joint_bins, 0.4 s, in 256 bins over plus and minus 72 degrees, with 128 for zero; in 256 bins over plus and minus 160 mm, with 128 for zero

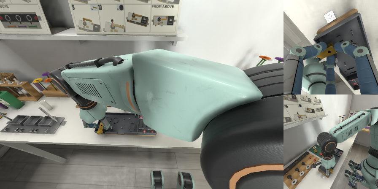R joints -59 14 88 -13 72 121, 301 404 68, 0 0 -100, 51 -86 0, 18, tips 0 -18 146, 14 8 145, -15 8 146. Torso joints 22. Base. Head 3 45. Camera 103 214 468, 70 3 -71, 5 -100 0

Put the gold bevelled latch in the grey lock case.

131 128 129 133 126 124 6 128 128 128 128 128 128 128 128 128 128 128 128 128 128 128
